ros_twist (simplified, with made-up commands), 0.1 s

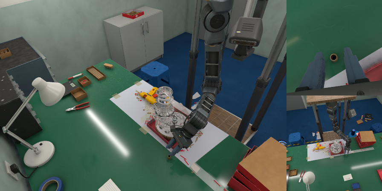R 754 142 71, 57 -23 -78, -36 -93 1, 36. Camera 1151 501 930, -44 -61 -66, -76 65 -9

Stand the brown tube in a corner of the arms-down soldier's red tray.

twist: {linear: {x: 0.033, y: -0.003, z: -0.069}, angular: {x: 0.00, y: 0.00, z: 0.00}}
gripper: {position: 0.036}
